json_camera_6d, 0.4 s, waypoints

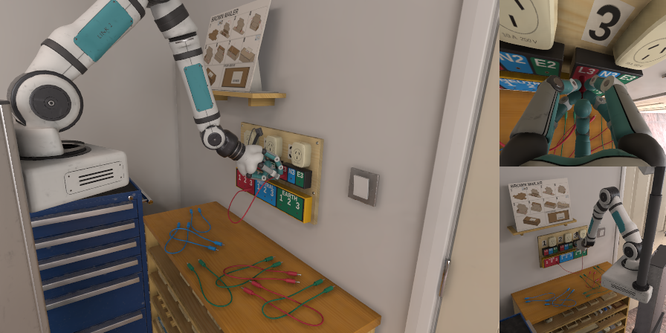R 83 31 1021, 76 48 43, 0 66 -75, 16, tips 0 -18 147, 17 -6 147, 5 6 142, 12 -17 94, -9 -3 142. Camera 593, 2 -97 -26
{"arm": {"position": [0.083, 0.031, 1.021], "rotation": [0.648, -0.572, -0.503, 0.004, 0.663, -0.749], "gripper": 0.016, "thumb": [0.000, -0.018, 0.147], "index": [0.017, -0.006, 0.147], "middle": [0.005, 0.006, 0.142], "ring": [0.012, -0.017, 0.094], "little": [-0.009, -0.003, 0.142]}}

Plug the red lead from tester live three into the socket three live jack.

{"arm": {"position": [0.084, 0.030, 1.022], "rotation": [0.647, -0.573, -0.503, 0.006, 0.664, -0.748], "gripper": 0.024, "thumb": [0.000, -0.018, 0.147], "index": [0.018, -0.006, 0.147], "middle": [0.012, 0.016, 0.144], "ring": [0.012, -0.017, 0.094], "little": [-0.020, -0.007, 0.144]}}
